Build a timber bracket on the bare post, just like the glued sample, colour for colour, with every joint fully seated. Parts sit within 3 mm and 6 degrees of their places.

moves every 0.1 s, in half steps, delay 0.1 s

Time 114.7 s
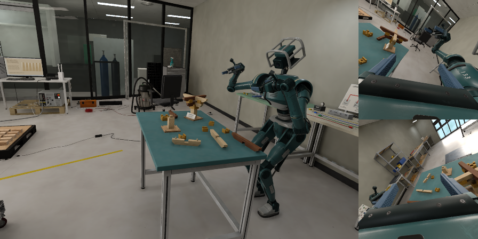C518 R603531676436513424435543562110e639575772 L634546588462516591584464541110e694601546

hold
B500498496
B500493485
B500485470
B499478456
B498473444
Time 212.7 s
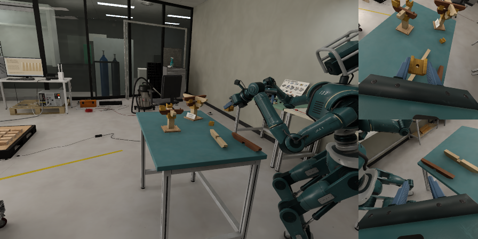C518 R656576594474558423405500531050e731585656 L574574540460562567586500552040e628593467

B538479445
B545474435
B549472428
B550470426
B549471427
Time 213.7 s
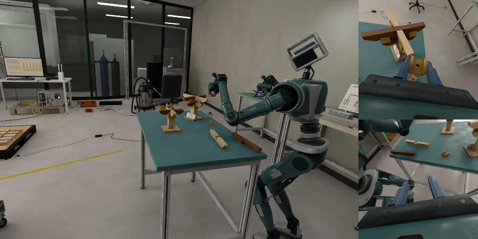C518 R669576665443557442429500570050e763585687 L571575652494563577600500509040e587593561

hold
hold
L496498495 B500500500
L482498487500498500500
L466496475
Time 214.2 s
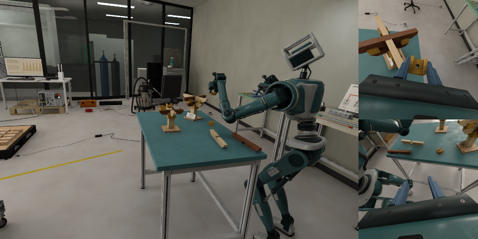C518 R671576668441558443431500572050e765585687 L573574658496563578600500506040e587593564

L445490456500496500500
L431486443500496500500
L421486438500494500500
L418486436500494500500e487484465
L416490432500494500500e488484466
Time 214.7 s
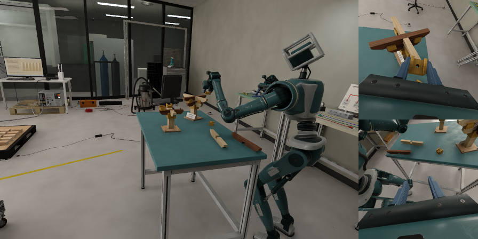C518 R671576668441558443431500572050e765585688 L558572647493563577600500509040e583590556

L416496432500494500500e489484464
L415504433500492500500e491486463
L417512435499492502500e494488465
L417520435499494502500e496490469
L418524436500494500500
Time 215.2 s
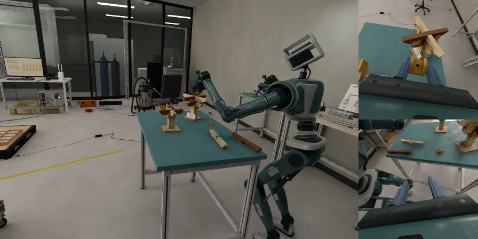C518 R671576668441558443431500572050e765585688 L533572628488563577599500516040e580586546

L420532437500492500500
L420536437499492502500
L423540437500492500500
L421540438500492500500
L426544442499494502500
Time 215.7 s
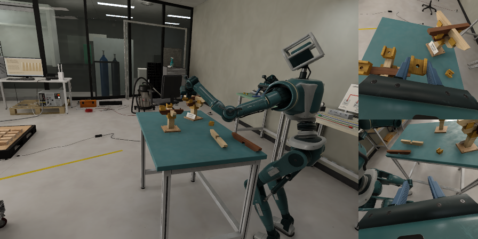C518 R671576668441558443431500572050e765585688 L512581611484563576598499521040e579583540

L431542445499494502500e494482505
L444534455500494500500
L459526469500496500500
L474516481499496502500
L487506490
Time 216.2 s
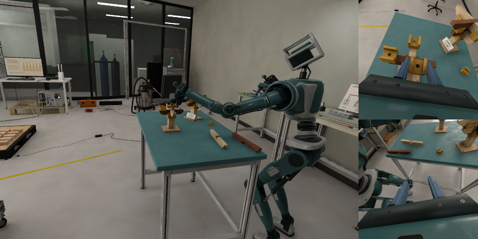C518 R671576668441558443431500572050e765585688 L497590599480563575597500525040e578578541

hold
hold
hold
L500500500
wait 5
L502500501
hold
hold
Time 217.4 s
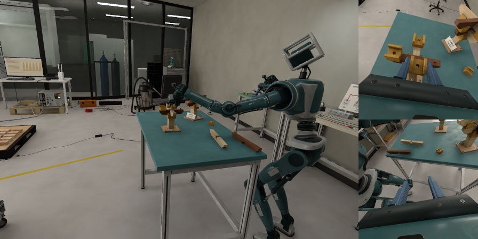C518 R671576668441558443431500572050e765585688 L496590598479563575597500526040e578578541

hold
L501500486
L502500471498498499500
L501500466
L501500468500498500500
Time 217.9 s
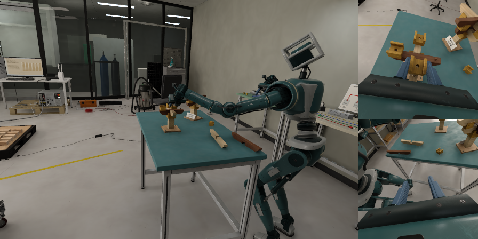C518 R671576668441558443431500572050e765585688 L497590594479563574596500527040e578578538

L502500481500498500500
L500500490
hold
hold
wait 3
L501504498
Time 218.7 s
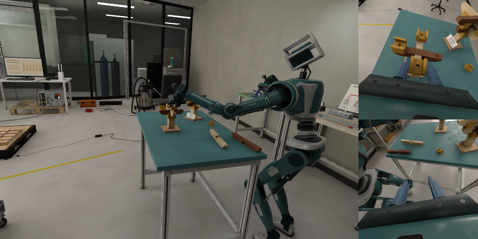C518 R671576668441558443431500572050e765585688 L497590591478563574596500528040e578579536

L502506497502498501500
L502510497
L501510498
L502510501
L502510501
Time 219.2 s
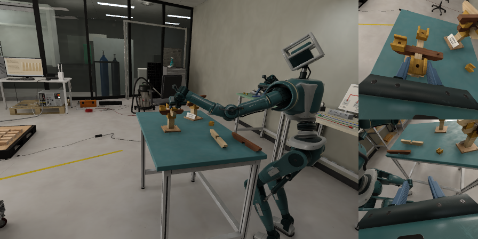C518 R671576668441558443431500572050e765585688 L497593590477563574596500529040e579581534

L500512500
L500512500
L499512502
L499510502
L500508500
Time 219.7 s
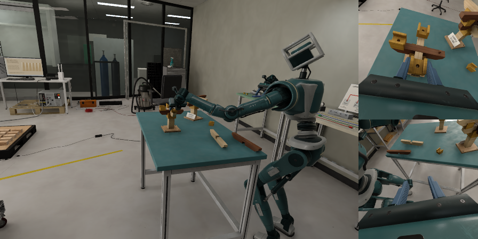C518 R671576668441558443431500572050e765585688 L497595591477563575596500529040e580582534

L500504500
hold
hold
L500502500499500502515
hold
L500500500500500500500
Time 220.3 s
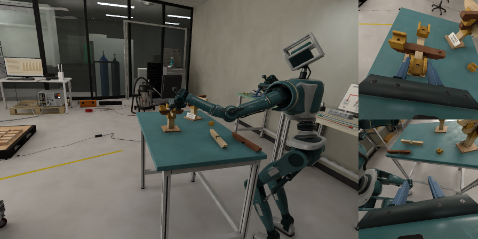C518 R671576668441558443431500572050e765585688 L497596591477563574596501529046e580582534

hold
L500486500
L500466500
L503446502
L514436508e494486505
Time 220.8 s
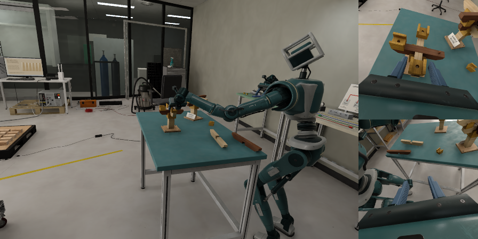C518 R671576668441558443431500572050e765585688 L497593591477563574596501529055e579581534

L532446521500504500500
L551468536500508500500
L569496547500512500509
L583518555501518498500
L589532562501522498500e524550498
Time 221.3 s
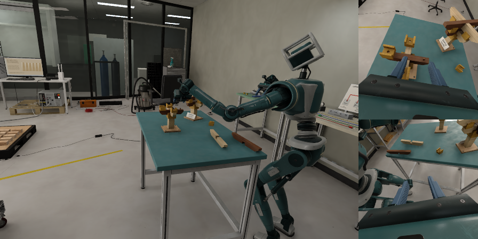C518 R671576668441558443431500572050e765585688 L510583599482563576597501523063e581585532

L589540562503522500500e525552504
L588546559503520500500e528552503
L587548558501520498500e526548505
L585552557501522498500e527544508
L583556555501522498500e528542509
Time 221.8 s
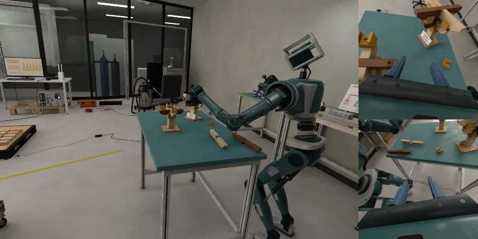C518 R671576668441558443431500572050e765585688 L531593613495562578600500506064e587596533

L582558554503522500500e529542512
L580562553502522501500e530540513
L579564552500520500500e529538514
L579564552501520498500e530536517
L577566551501520498500e528534519
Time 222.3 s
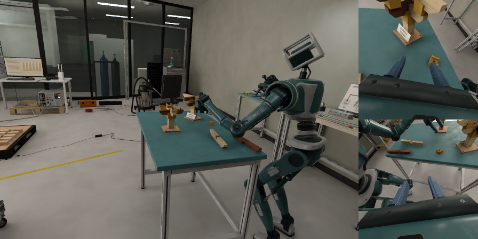C518 R671576668441558443431500572050e765585688 L555611629512561578599500485064e596609537

L574564548500520500500e528530519
L564556541500518500500e526524519
L553546533501514498500
L536532522501510498500
L519516512
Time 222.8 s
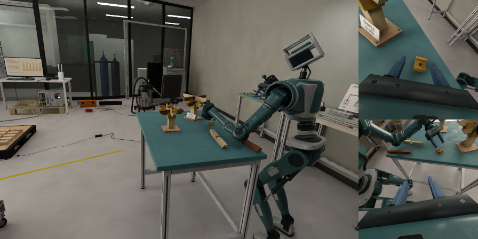C518 R671576668441558443431500572050e765584688 L571624639524560576596500470064e602614541

L506506505
hold
hold
hold
L501510506499502502487
L504522511
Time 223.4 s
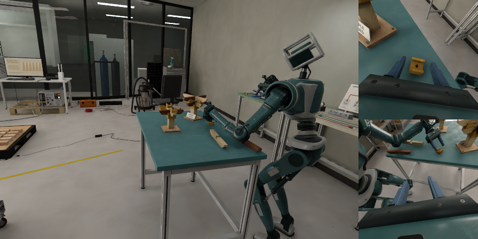C518 R671576668441558443431500572050e765585688 L573627641526560576595500468063e603615542

L506526512500502500500
L506522509
L502518507
L502516504
L502510501
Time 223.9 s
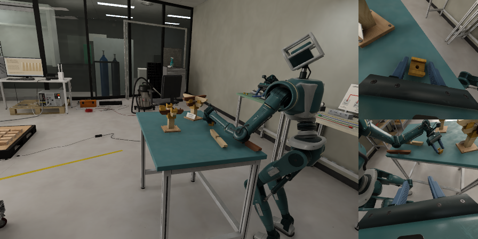C518 R671576668441558443431500572050e765585688 L575633643526560575594500467051e604616544

hold
hold
L500500500500502500460
L500500500500502500460
L499500502500500500460
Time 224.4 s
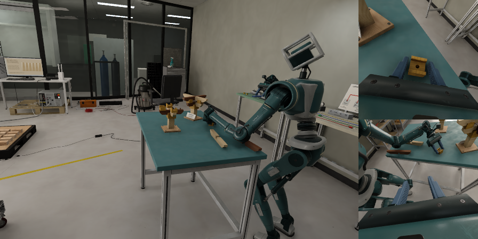C518 R671576668441558443431500572050e765585688 L575634643527560575594500466043e604616544

L500502500500500500461
L500502500
hold
hold
L500478500
L497452498
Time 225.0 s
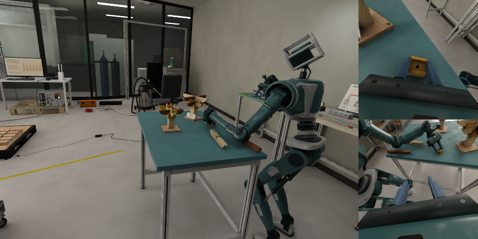C518 R671576668441558443431500572050e765585688 L575634643527560575594500466038e604616544

L482428491502496501500e479484502
L463422482500492500500e474478501
L439424471500484500500e469472494
L419434461500478500500e471470486
L410442457500472500500e472472484
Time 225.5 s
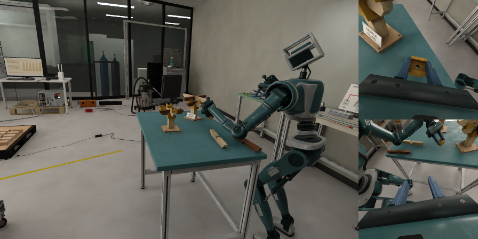C518 R671576668441558443431500572050e765585688 L567617640522560577596500473038e598611543

L405446456500472500500e474470485
L405448456500472500500e474468488
L404448455500472500500e474466491
L405450453500470500500e473466492
L405448453500470500500e474464495
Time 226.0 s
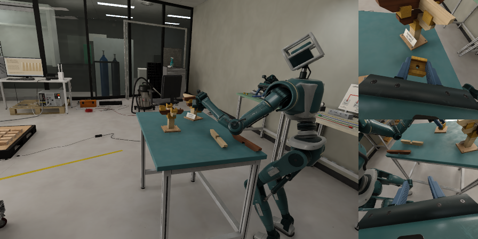C518 R671576668441558443431500572050e765585688 L540601627500560580600500500038e589601540

L405448453502472501500
L407452454502472501500
L410460457500474500500
L419472461500478500500
L442492471500486500500
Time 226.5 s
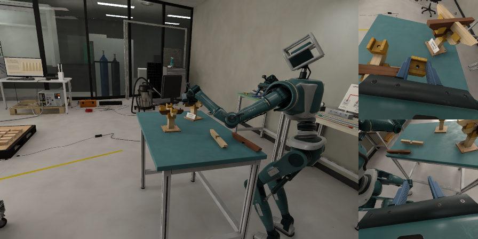C518 R671576668441558443431500572050e765585688 L515589615481560578597499525038e582590540

L464512481
L482516491
L492510497
L500504500
hold
